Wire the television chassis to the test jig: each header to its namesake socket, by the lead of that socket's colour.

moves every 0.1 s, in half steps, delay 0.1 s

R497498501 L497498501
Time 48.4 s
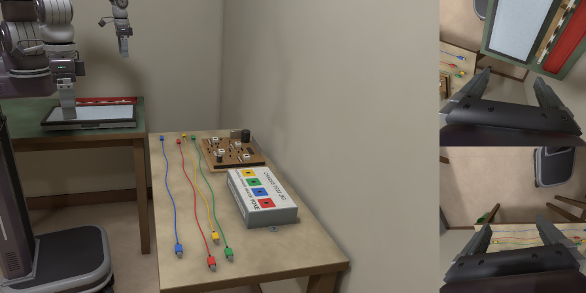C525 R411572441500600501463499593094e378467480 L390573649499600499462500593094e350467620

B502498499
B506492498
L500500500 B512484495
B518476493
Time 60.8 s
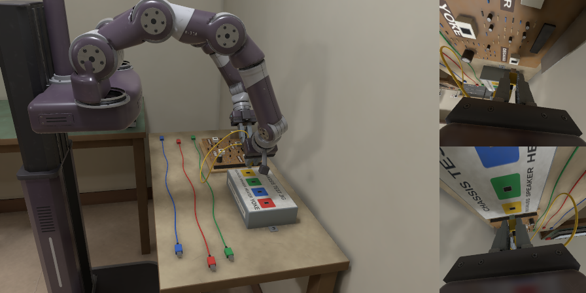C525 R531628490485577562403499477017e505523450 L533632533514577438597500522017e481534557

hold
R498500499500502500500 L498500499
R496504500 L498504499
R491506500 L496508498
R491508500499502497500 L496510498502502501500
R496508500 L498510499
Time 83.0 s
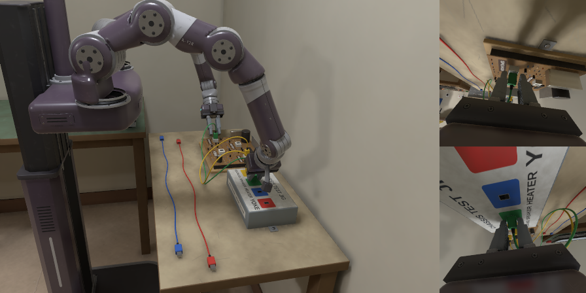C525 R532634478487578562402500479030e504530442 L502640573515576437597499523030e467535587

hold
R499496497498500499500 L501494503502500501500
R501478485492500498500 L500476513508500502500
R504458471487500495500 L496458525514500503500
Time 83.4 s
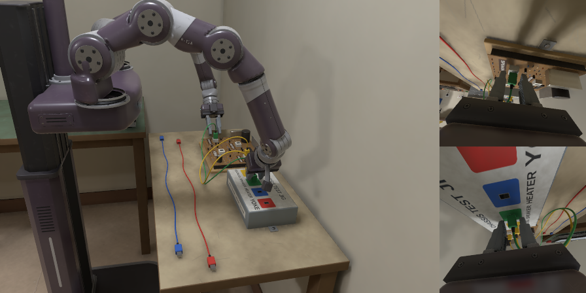C525 R533633476487579560402500479030e503528442 L502638574515577438597500523030e467533587

R503442456477500492500 L490446533525500504500
R497436449468500488500 L481444535534500504500
R485442442465500484500 L472444533538498504500
R470456441466500482500 L461450527538498504500
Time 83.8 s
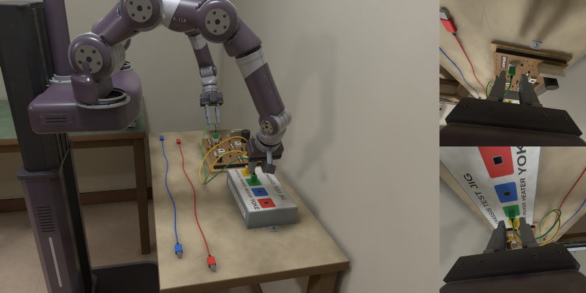C525 R532621467494590543402504479030e498510442 L499627581513589457597497523030e465515584

R453470439466502482500 L449460516537500503500
R443482441466502482500 L439472504537498503500
R438490443466504482500 L435482495538498504500
R434496445465504484500 L430490491538498504500
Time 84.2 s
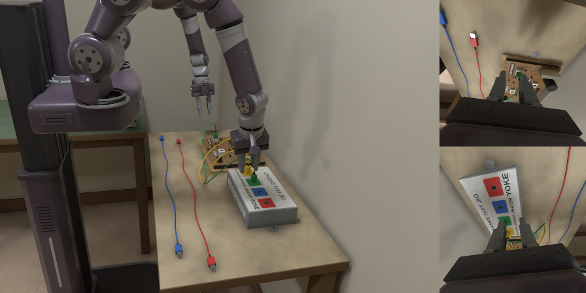C525 R522617455507597521403512479030e488497443 L487621583512598482597492523030e459500576

R431500446464504486500 L430494488538498504500
R428504449464504486500 L429498485537496506500
R426508448464506488500 L428500483538496509500
R423510449462506491500 L426502482537496511500
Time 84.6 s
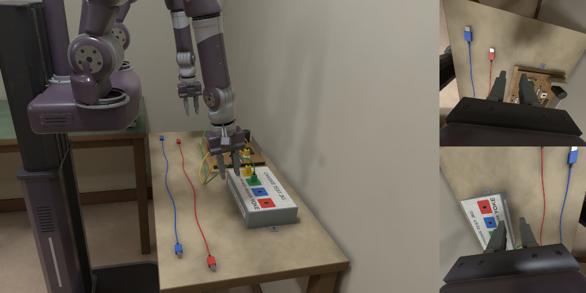C525 R508617444517598496404516478030e479493446 L473620581509599509597489523030e455495567

R425510449462506496500 L426506482536496512500
R425512449461506498500e516516533 L428508483536496514500
R426514448460506499500e523530539 L429510485535496516500
R428518449461504502500e522544543 L429516485535496516500
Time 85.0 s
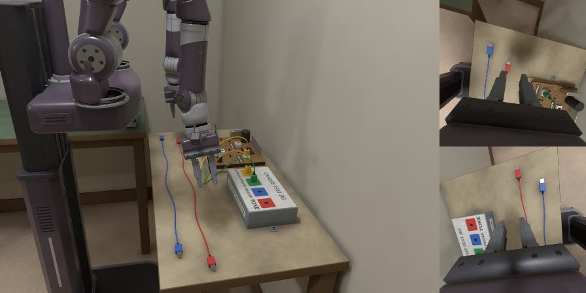C525 R493620434519593470403513478030e481496452 L459621578500594534597492523030e459498558

R429526450460504504500e526562545 L434524488535498516500
R435532452460502504500 L441532492535498516500
R446544456461502502500 L453542500535498516500
R461556462462502500500 L465552507535498516500
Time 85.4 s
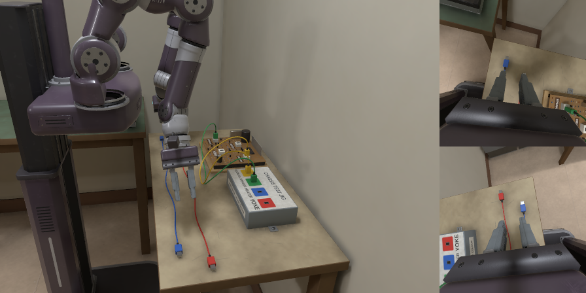C525 R480626424516582445403504477030e486512461 L447628577489582556597496523030e468513546

R479568471462502498500 L478560511536498514500
R491568479465500498500 L489558512532500512500
R494556486477500497500 L493550510523500508500
R496540491488500498500 L495540506513500505500
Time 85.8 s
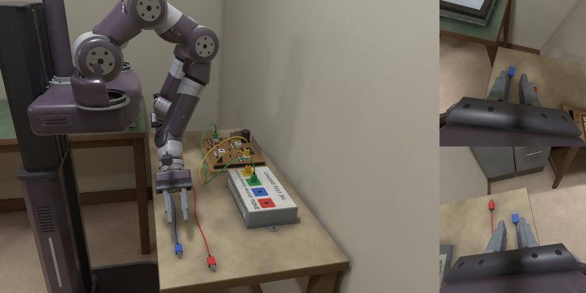C525 R477640419517566427403500477030e488536472 L444640579482566573597500524030e474536536

R496520495 L496522503
R498506499
hold
hold
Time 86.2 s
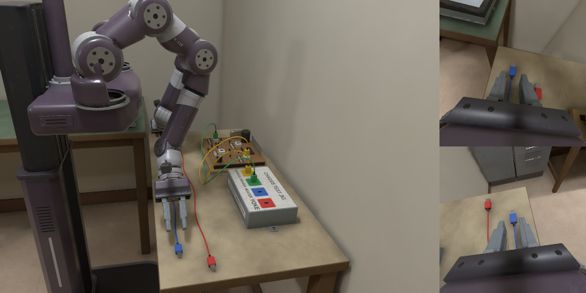C525 R477642418517565426403499477030e488540472 L443643580482564574597500524030e475540536

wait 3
R499500502
hold
hold
R500500496 L498502504
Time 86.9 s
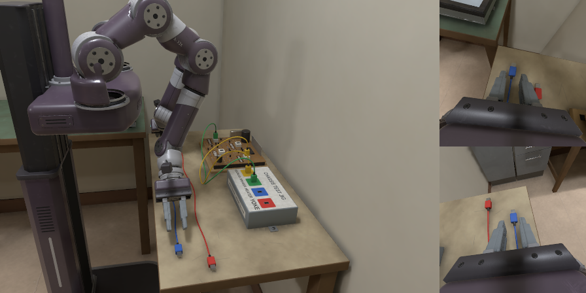C525 R477642418517565426403499477030e488540472 L443643580482564574597500524030e475540536

R503514477499502497500 L493514521501504498500
R506528458499504497500 L488528541501508498500
R506532458 L488532541
R504526471 L492526528
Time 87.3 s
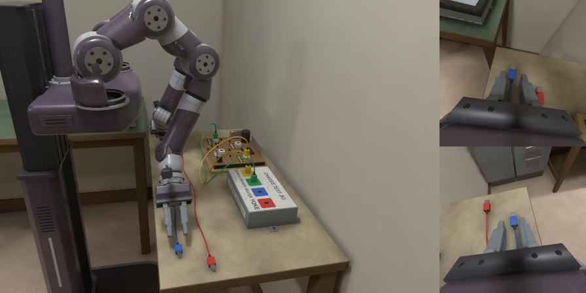C525 R478646413516564425402500479030e491545463 L442647585484564575598500521030e473545545

R499518484 L495518513
R498512495 L498510504
R498506499 L498506499
R498504499
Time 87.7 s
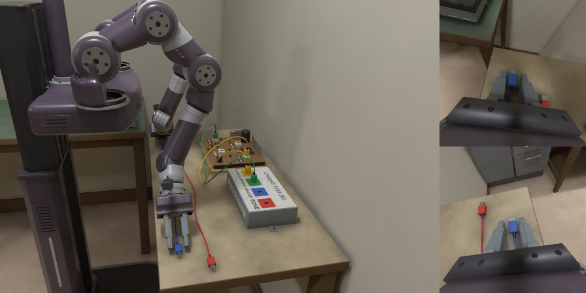C525 R479650410516564425402500479030e491548460 L442650588485564575598499520030e472548548

L498502499500500500500
hold
hold
R499500502500500500470 L498502499498500499470
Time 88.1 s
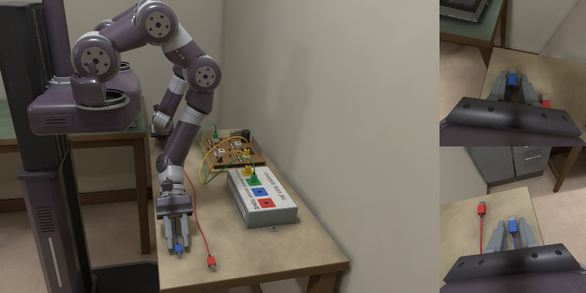C525 R479650410516564425402500479030e491548460 L442650588485564576598500520030e472548547

hold
L505502503
hold
hold
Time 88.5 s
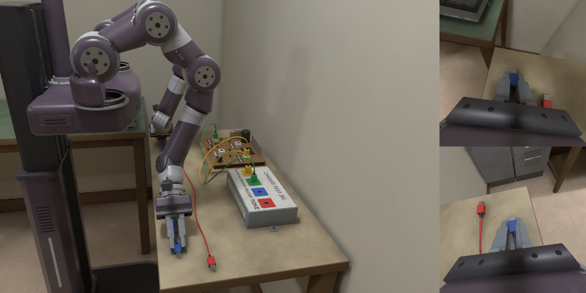C525 R478650410516564425402500479017e491548461 L441650588484564575598500520017e472548548

hold
hold
R502480501504500500500 L504480500496500498500
R505460503509500500500 L507456499491502495500
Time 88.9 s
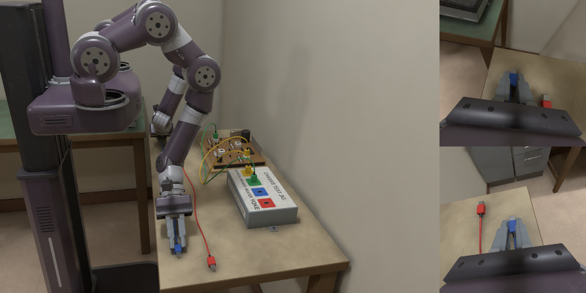C525 R479649410516565426402500479017e492546460 L442649588485565575598500520017e472546548

R504440505519500503500 L506428497481500493500
R505430507528500503500 L508410493472500488500
R506426510533500501500 L514402491470500484500
R510430515535498502500 L519406490469502482500
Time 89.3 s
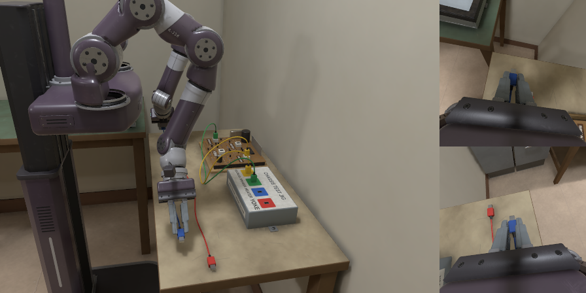C525 R480636413515578439402503479017e491525451 L445632586491578562598495520017e467520556

R521434520536498501500 L533412488470502480500
R531440527536498501500 L548420487468502479500
R541448535536496501500 L566432482468504479500
R551458540536496501500e475424474 L581444479469506477500
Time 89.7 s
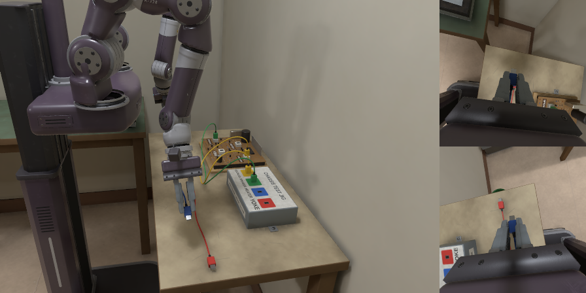C525 R486624418516591461403508479017e484502441 L454616583505590543597485520017e453495559

R557466546536496501500e482442479 L593456477468506479500
R563474549538496502500 L599466475467506481500
R563482551538494504500 L604474473465508484500
R563484551537494506500 L605478471464510488500
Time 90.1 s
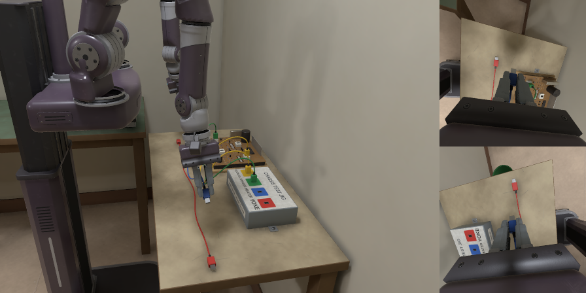C525 R499618428515598486403512479017e481493438 L474609578518596522595477521017e449486557

R561486552537494508500 L608482471462510491500e503512504
R563486553536496510500e508506493 L608486471460508495500
R564490554535496511500e536510492 L608490471461508498500e521512511
R566492555536496512500e528510494 L605494471462508500500e551536524
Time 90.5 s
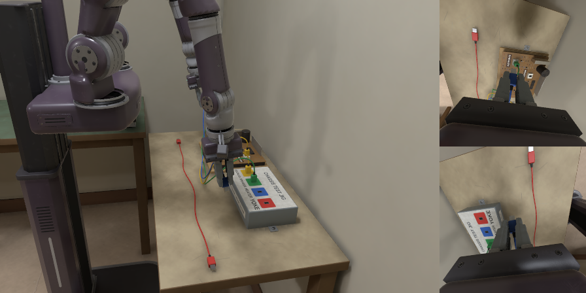C525 R511616439509599510403511479017e483493436 L496607572521598495596480521017e454489559

R563496553536496514500e543530491 L599504470460506504500e534524518
R561494552535496516500e531518493 L596506471460504504500e567558532
R560498554535496516500e552546491 L591518473461504506500e541538521
R560502554535498516500 L585534475461504506500
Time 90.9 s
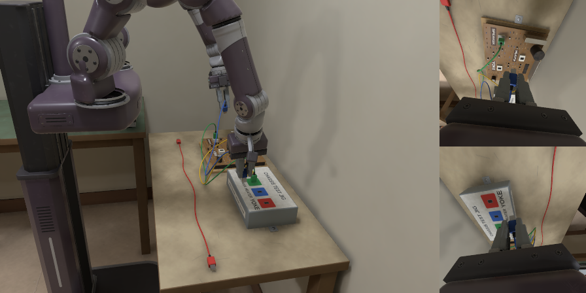C525 R524615449497594533403505478017e492500435 L515609566516593468597490522017e466501565

R557512550536498514500 L568558477460502504500
R554522548536498514500 L546578481459500501500
R539538538535500511500 L523582487463500497500
R523552525532500508500 L509578491471500496500
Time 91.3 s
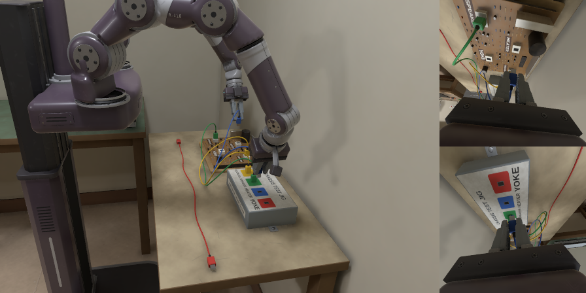C525 R535620459487583555403500477017e501516433 L526623562513582444598500521017e476525572

R507550513522502505500 L501560494482498495500
R500540504511502501500 L500542496
R499522502 L499522497
L498508499498500499500
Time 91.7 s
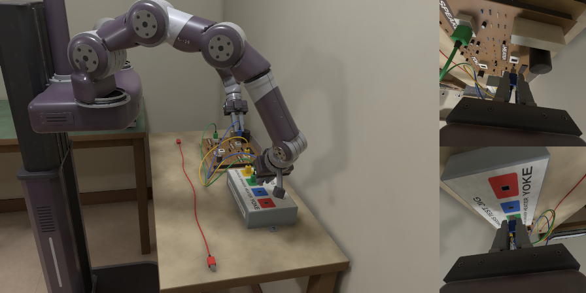C525 R536628460486577563402500478017e504527431 L526633561514577438598500522017e476537574

hold
hold
hold
R498500499
R497504501 L496502498
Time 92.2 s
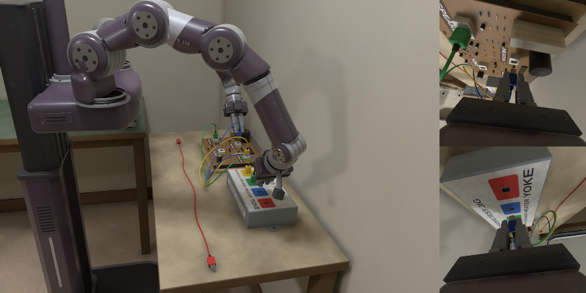C525 R536628460486577563402501478017e504528431 L526633562515576437598500522017e476538575

R497508501 L496506498
R496510503 L496508498
R496510503 L496510498502500501500
R497510501 L498510499
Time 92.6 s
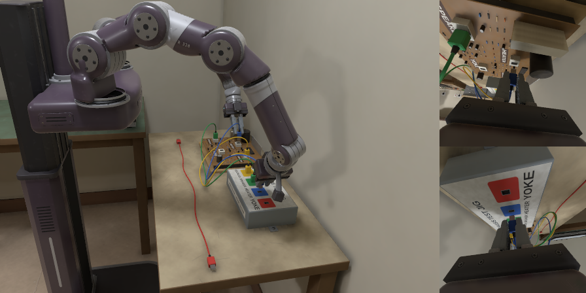C525 R536630461486577563402500478017e504530431 L526634561514576437598500522017e476540574

R498510499 L498508499
R498510499 L497508501
R498508499 L497510501
R498508499 L497510501
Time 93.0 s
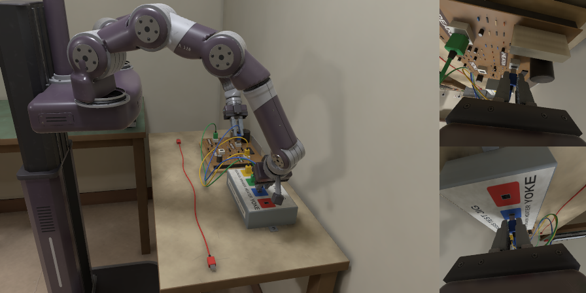C525 R536633461486577563402500478017e505532431 L526637561514577438598500522017e477542574

R497508501 L498508499
R497510501 L498512499
R498510499 L499516497
R498512499499500502500 L499514497
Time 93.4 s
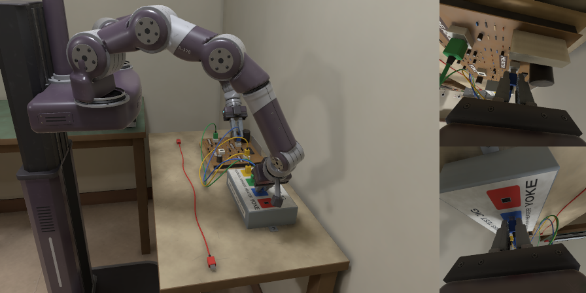C525 R536634461486576563402501478017e505534431 L526638562514577437598500522017e477544575

R498514499 L497514496
R497516501 L497518496
R497518501 L497520496
R497522501 L497524496
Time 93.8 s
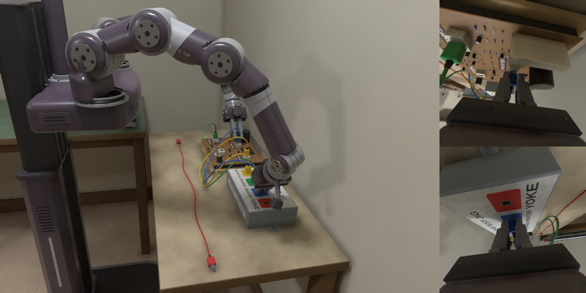C525 R536635461486576564402501478017e505536430 L526639562515576437598499522017e476546575

R497524501 L497526496
hold
hold
hold
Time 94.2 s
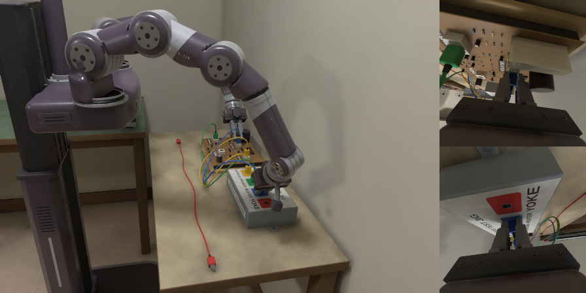C525 R536636461486575564402501478017e505537430 L526640562515575436598499522017e476547575

R497506501 L498506495
R497500501 L498498495
R497498501 L498496495
hold
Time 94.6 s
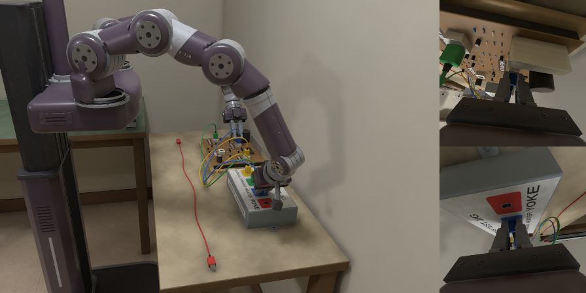C525 R536636461485576563402499478017e505535431 L526640562514576437598500522017e476546575

hold
L496496498500500500500
hold
hold
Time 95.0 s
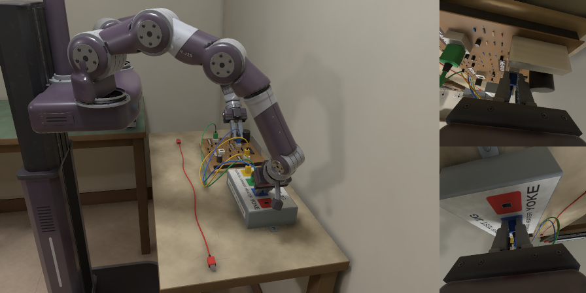C525 R536636461486577563402500478017e505535431 L526640562514576437598500522017e476545575

hold
R498498499501500498513 L496496498500500500513
hold
hold
hold
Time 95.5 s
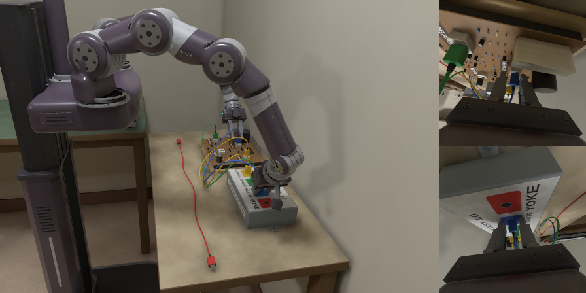C525 R536636461486576563402500478030e505535431 L525640562514576437597500522029e476545575

R502494496497500501500 L504490505503500499500
R503476486492500498500 L503472511509500500500
R505460473485500494500 L501450521518500500500
R505450464476500490500 L499432531530500500500
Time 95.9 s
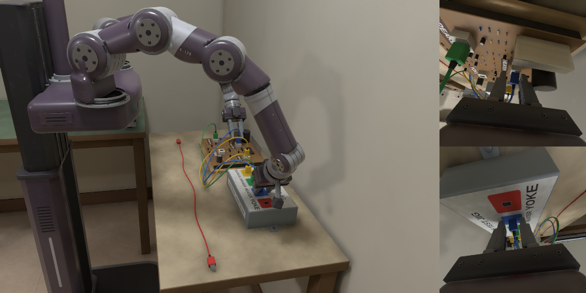C525 R537633459487579560402500478030e504529431 L525638563513579440597501523028e476538574

R503448459472500485500 L493428535537498499500
R498450456469502482500 L487432534539496495500
R489456456470502480500 L480436530538496493500
R479464453470502480500 L469442524536496492500
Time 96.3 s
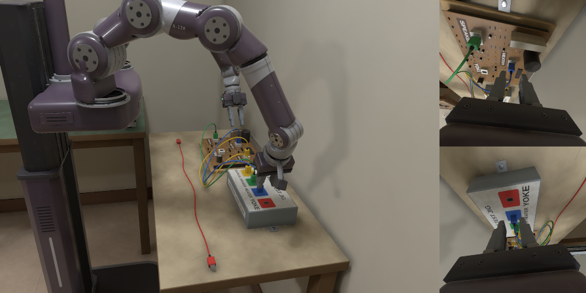C525 R537623450497590543403507479030e499512432 L524624570517591461597492524030e473516570

R470474453471502478500 L457452518537494490500
R463482454471504478500 L444464512537494490500
R457488453470504480500 L435478504536492492500
R452494454469506482500 L429490497537490494500
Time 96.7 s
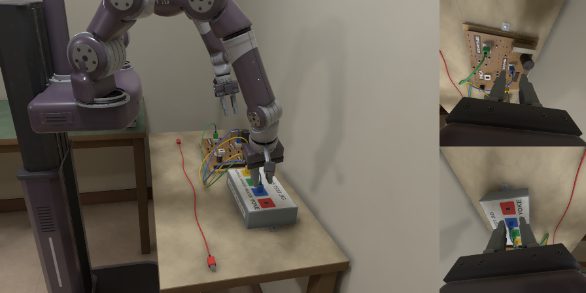C525 R531619441512596524404517478030e490500433 L515615573525596486595478524030e464500563

R449498455469506482500 L425500492537488499500
R446502456467508485500 L421506491537488503500
R443504454465508489500 L420510490535488507500
R442506456463508492500 L420514490534488513500
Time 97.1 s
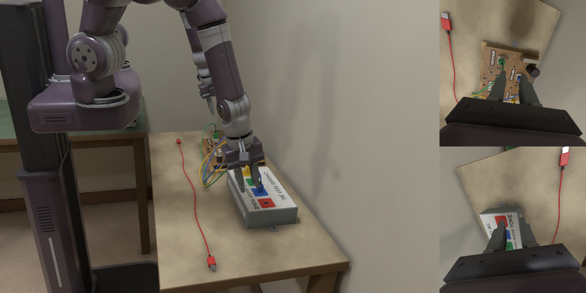C525 R521618431524597501405524478030e478498436 L500615572526596513592471525030e460495554

R442508456463508497500 L421516488532488517500
R444512457463508501500 L422518489531488523500
R444516457464506504500 L424520490530488525500
R445520458463506506500e525522517 L426522491529490526500e530518473
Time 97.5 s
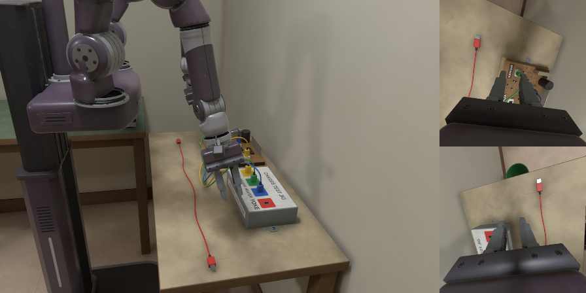C525 R509620422526593475405520477030e476500439 L484618570512592536593477527030e468497545

R449524460463506506500e533534519 L430526491526492527500
R454530463463506506500 L436532493526494527500
R464540465463504506500e519536515 L445540498526494527500e563574452
R475548471463502506500e541584530 L456550502527496526500
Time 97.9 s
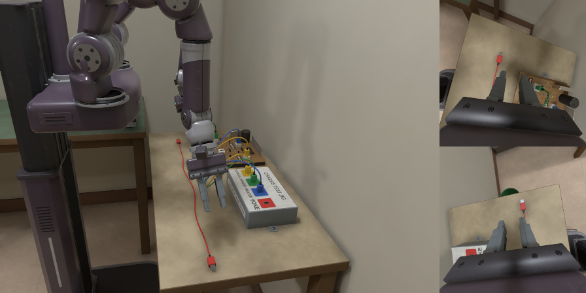C525 R500626414521585452403510477030e482509443 L471624568493584554595489529030e477508536

R484556478461502505500 L467558507530496525500
R493560483463502501500 L477562513530496520500
R497554485468500497500 L485560515527498517500
R495546488477500497500 L490550511519500510500
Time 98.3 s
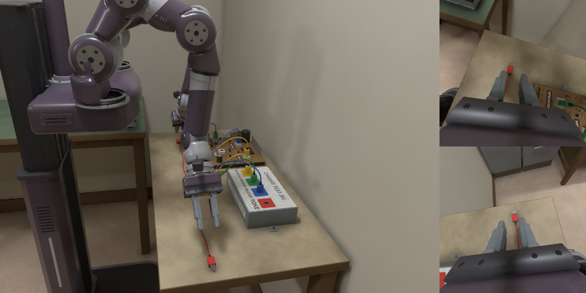C525 R498637409518570431403501476030e490529450 L465636570478568570595499531030e485530528

R497534494488500498500 L492536507510500503500
R498518499 L496518503503500499500
hold
hold
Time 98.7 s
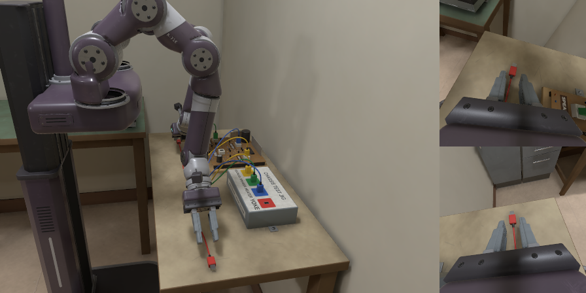C525 R498643408519564426403500476030e490537452 L464643572476562574595500531030e485538527

R505512482500502500500 L492514525500512500500
R510526464500504500500 L484528548500520500500
R508530463 L483532545498516499500
R506524476 L490526528
